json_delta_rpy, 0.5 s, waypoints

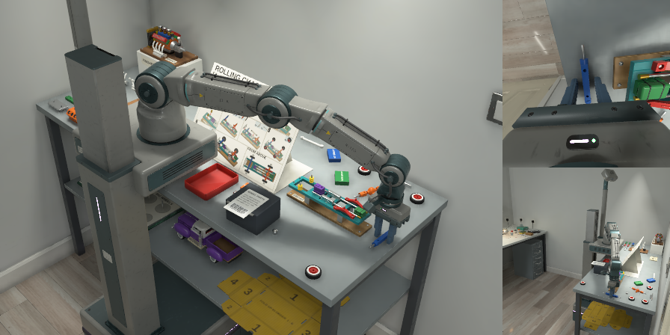R 272 -685 12, -1 -1 -100, 6 100 -1, 31. Base. Camera -931 -1278 1134, 61 56 -57, 68 -74 0

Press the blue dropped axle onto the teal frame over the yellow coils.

{"arm": {"position": {"x": 0.0, "y": 0.5, "z": 14.6}, "grip": 0.00}, "base": {"forward": -0.1, "left": 0.0, "turn_left": 0.0}}
